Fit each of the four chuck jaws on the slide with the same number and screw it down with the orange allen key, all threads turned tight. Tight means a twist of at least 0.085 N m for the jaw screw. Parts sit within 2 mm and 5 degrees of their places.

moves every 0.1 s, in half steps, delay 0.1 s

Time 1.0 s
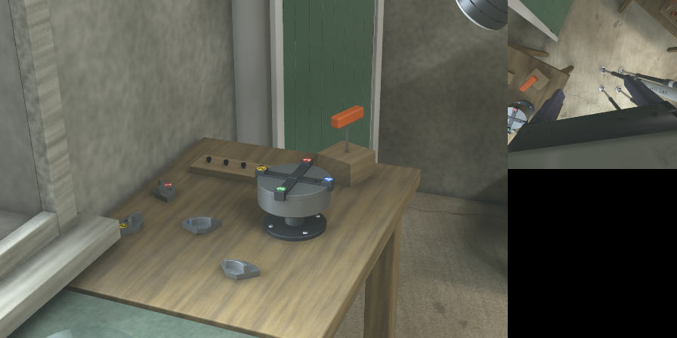C525 R599582623509597522594484531110e583562528

hold
B503502500
B510508501
B520516503
B529524505
B537530506
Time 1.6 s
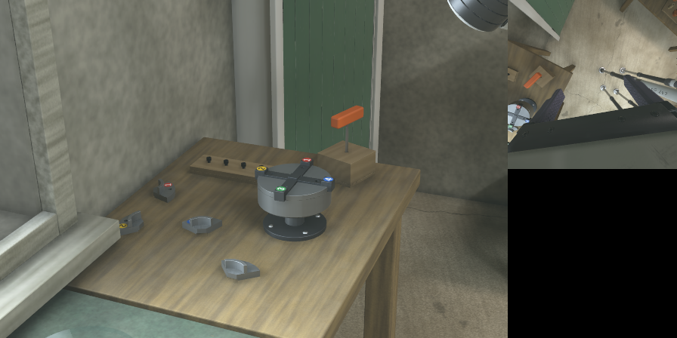C525 R591582617509597522593484532110e575562521

B543535507
B546538507
B548539507
B547538507
B545536507
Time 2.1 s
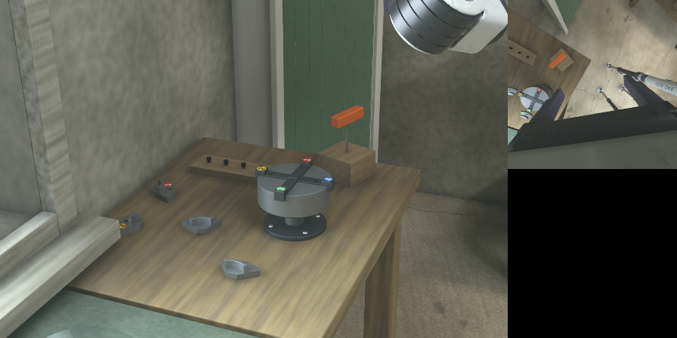C525 R565582593509597523592484534110e552562498

B540532506
B533526505
B524520504
B514512502
B505505501
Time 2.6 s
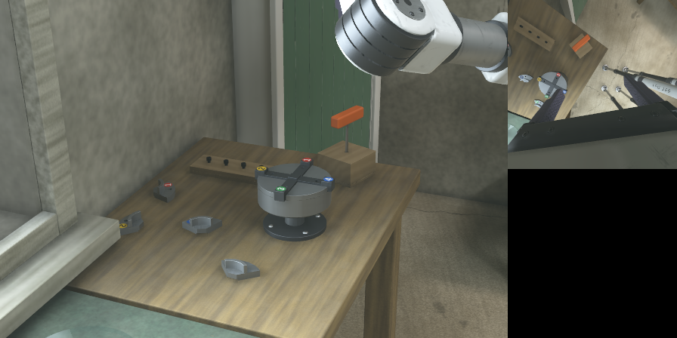C525 R548582578509597523592483536110e537562483

hold
hold
hold
hold
hold
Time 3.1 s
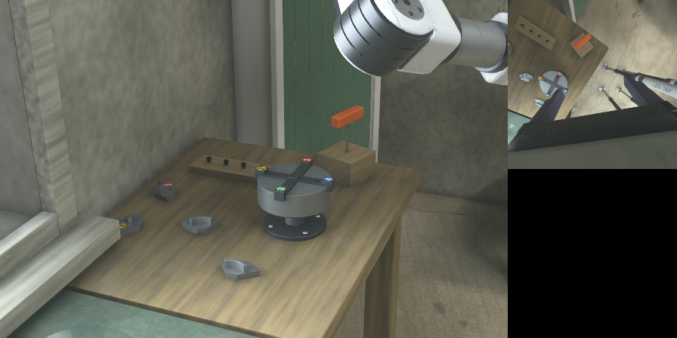C525 R549582578508597523592484536110e537562482

hold
R485512502502500501460
R464528505503502503460
R438544510505502504460
R419558514508502507500
R407568515509504508460
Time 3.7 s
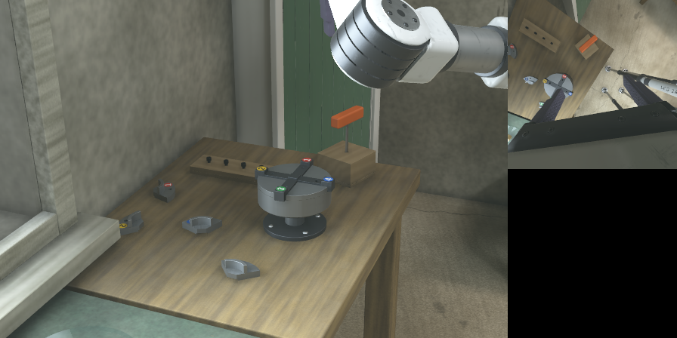C525 R539589580507597525593485535094e535570482

R402572515509504508460
R401574517509502508460
R401572517509502508464
R401572517508504509500
R399574516508504509500
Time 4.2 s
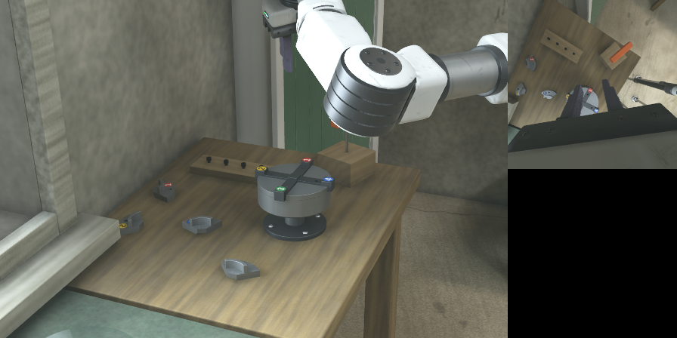C525 R512609583502595532594488531022e533585483

R399574516508502509500
R398572517508502509500
R399572518511504509500
R399572518511504509500e490548526
R399572516508502509500e488548535
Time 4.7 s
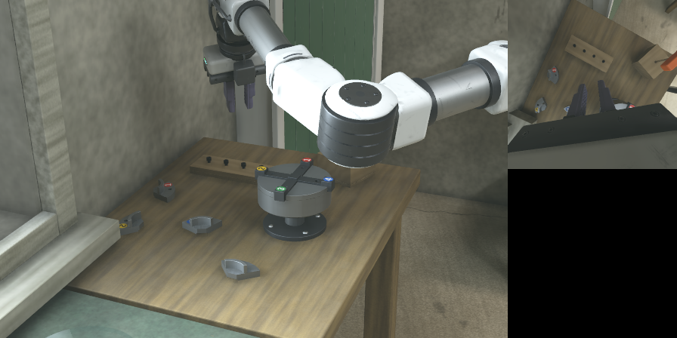C525 R486628587496592539596493526022e530597488

R399572516508502509500
R398572517508502509500
R401570517508502509500
R416564514508502509500
R437558511506502508500
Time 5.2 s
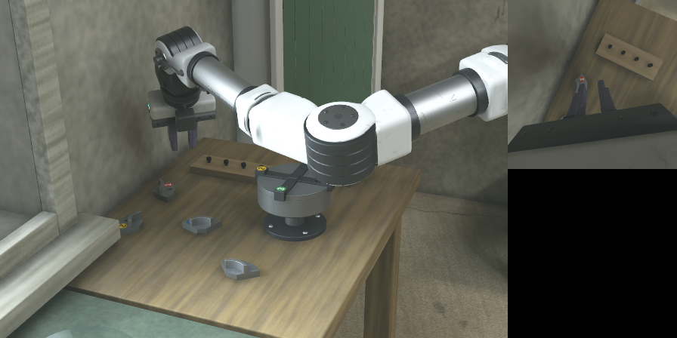C525 R459648591491589545597498523022e526607500

R464542505
R483528501
R494514500
R499506502
hold
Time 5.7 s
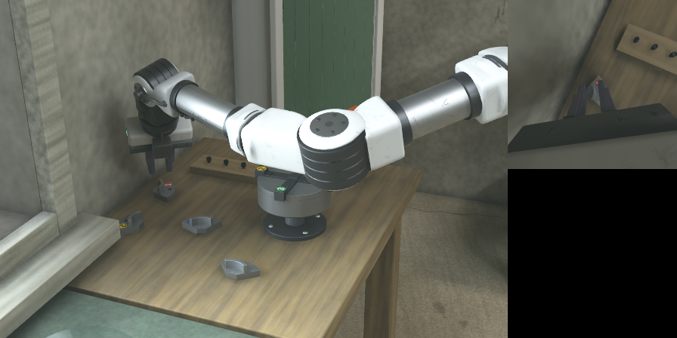C525 R452656592489587547597500523022e526610504

hold
R498514499
R498530499502498501500
R500534500
R501528498
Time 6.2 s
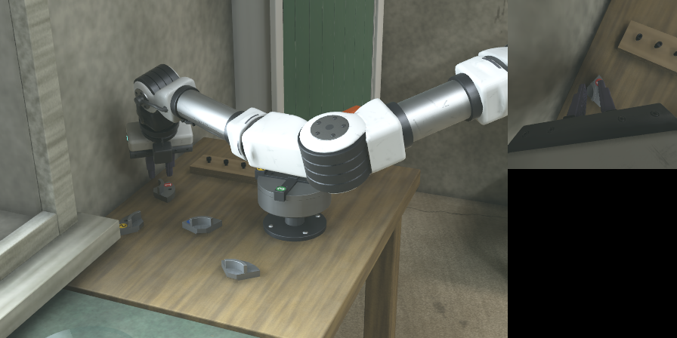C525 R452661592488587548597500524022e526613504

R501520498
R500512500
hold
hold
R500500500499500502478
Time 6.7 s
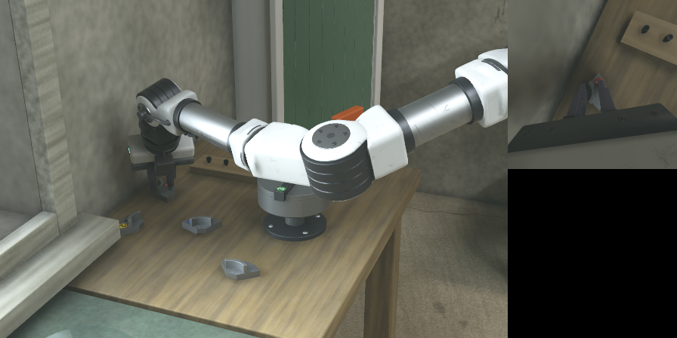C525 R452664592488587548597500524022e527614504

hold
hold
hold
hold
hold
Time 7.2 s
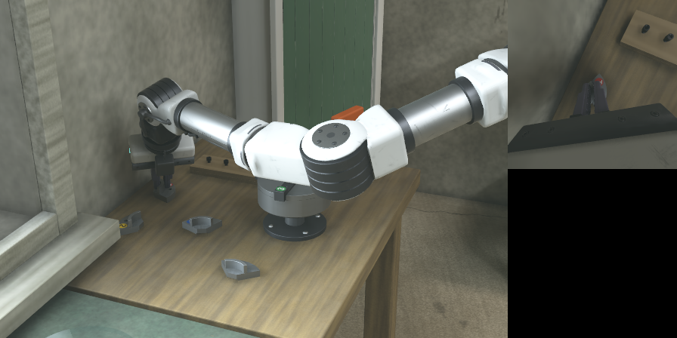C525 R452664592488587547597501524008e527614504

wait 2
R498490499
R501480498500498500500
R512466495498488499500
R529454485495478496500
R556442472494464495500
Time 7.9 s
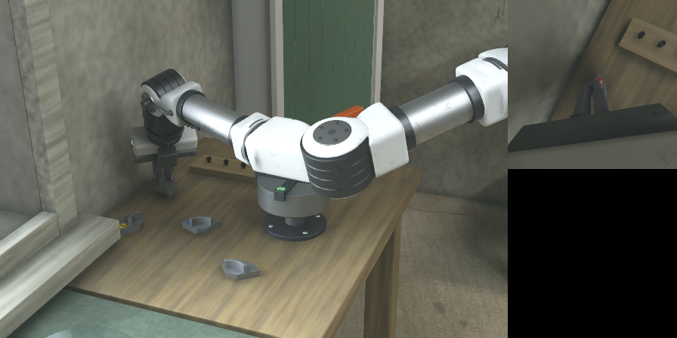C525 R455658591485588545595500532008e527611500

R581436462492454493500e526476427
R593436457494450495500
R595436455494448498500
R596440454496446499500
R599446453497446500500
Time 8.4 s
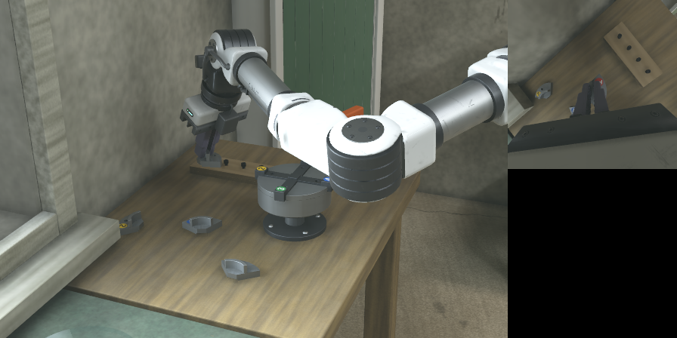C525 R479641580469590530570501571008e535603482

R603458452500448503500e532492454
R606472452502448504500e531502461
R607484450505448504500
R603492452505452507500
R580504463503464505500
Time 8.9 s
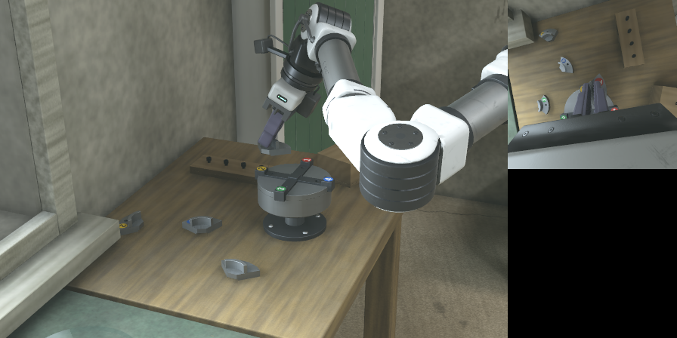C525 R507634567454588514530500595008e544602471

R550512480503478503500
R522516490
R508514497
R503510500
R500504500500498500500
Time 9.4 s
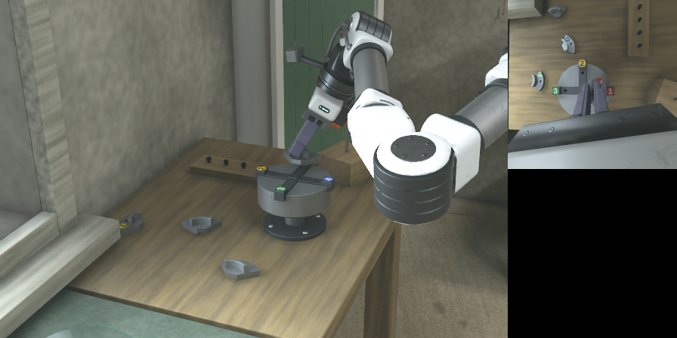C525 R514637564452587511521499598008e546605469

R500502500
hold
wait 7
R500500500
R498506499500502500500
R498510499
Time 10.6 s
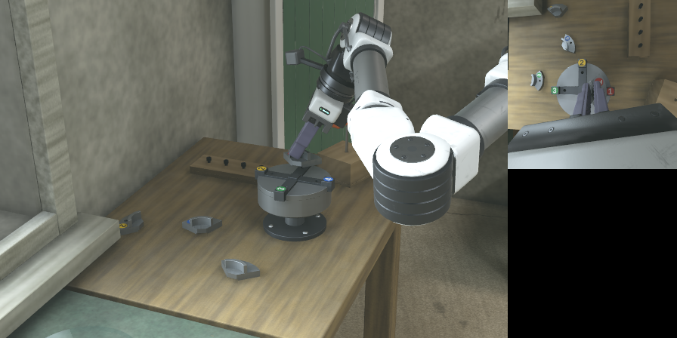C525 R514638564452587510520499598008e546605469

R498510499
R500510500
R500510500
R501510498
R501508498
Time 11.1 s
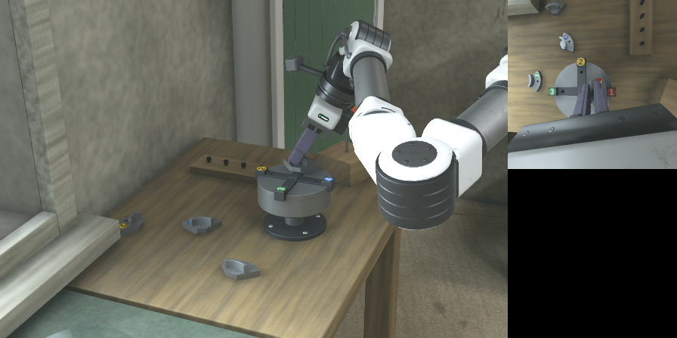C525 R514641564452587511521499598008e547607469

R500504500
hold
hold
R500502500500500500514
hold
hold
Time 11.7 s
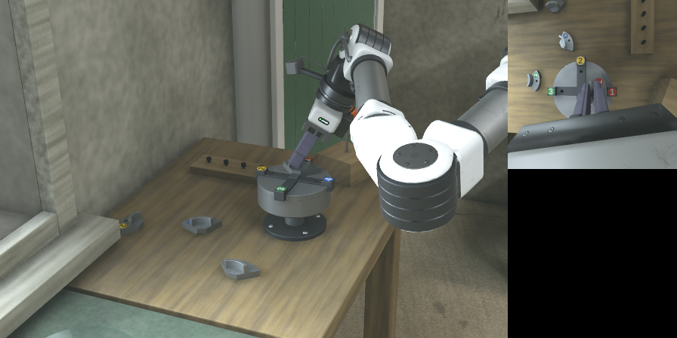C525 R514642564452587510521500598008e547607469

hold
R500500500
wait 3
R500494500
R500486500
R500474500
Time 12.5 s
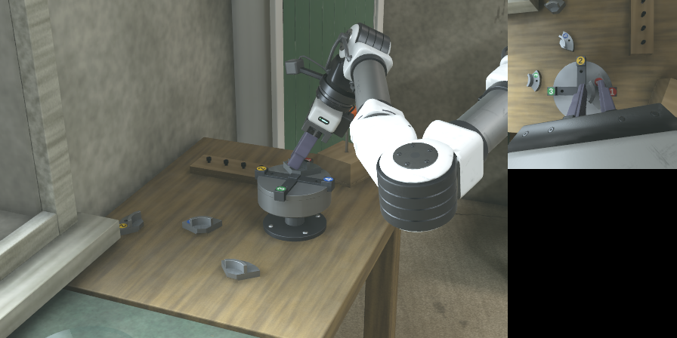C525 R514641564452587511521499598022e547606469

R497468500498498499500
R490470499500492497500
R474478499498484496500
R443490495495470496500e465450525
R410502494494456498500e455434540
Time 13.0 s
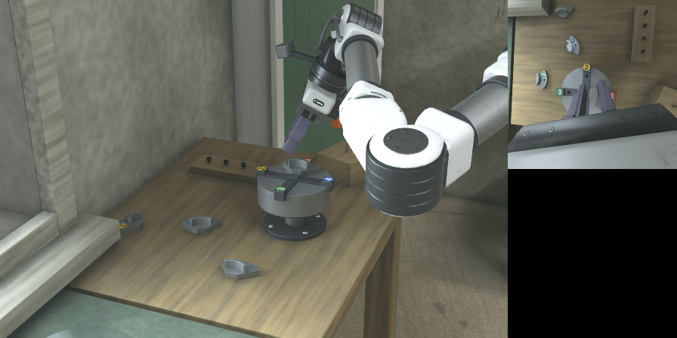C525 R507634563454589503508500600022e542599473

R390514492493446499500e451436550
R383524494493442502500e449458565
R382532493492440506500e451470571
R382538493491440508500e453474578
R380538491491440513500
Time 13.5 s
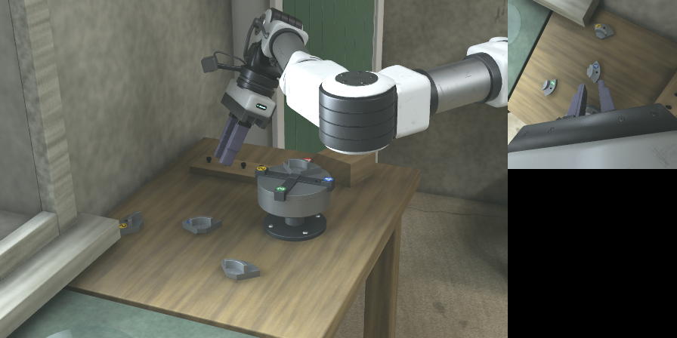C525 R477641561458587474456507590022e528588490

R382538493490442518500
R383540494489444522500
R386540494487448524500
R409538495490458521500
R437536496493470518500
